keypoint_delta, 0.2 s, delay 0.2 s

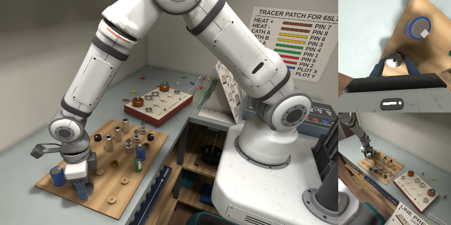R -217 506 390, 0 100 0, -26 0 97, 58. Base. Camera 537, 3 52 85, 100 -6 0

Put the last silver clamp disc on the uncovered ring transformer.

R500502500495500517504501483 B500500500
